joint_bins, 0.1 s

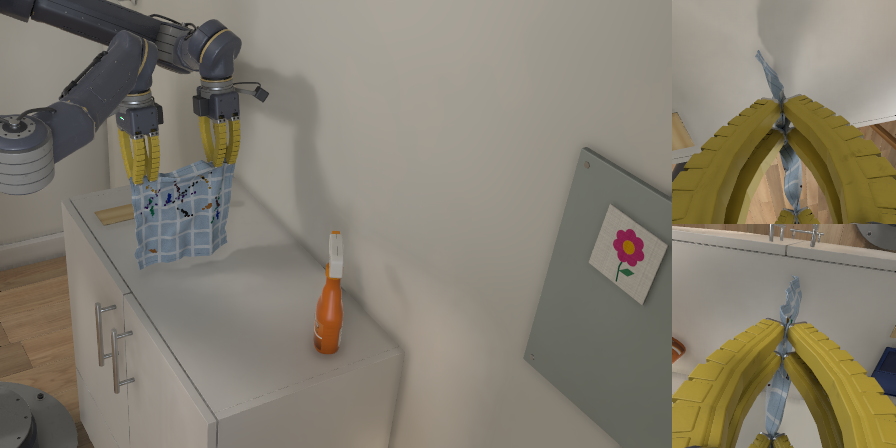R joints 84 21 -83 111 125 -129 90, 530 -53 1031, 12 -12 -99, -69 70 -17, 0. L joints 68 20 -57 92 114 -132 -26, 650 67 1032, 12 -13 -98, 69 -70 18, 0. Camera 1129 -1434 1907, -13 83 -54, 97 21 9

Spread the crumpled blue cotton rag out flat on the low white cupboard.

125 132 132 124 127 123 122 1 128 120 131 117 121 129 122 2
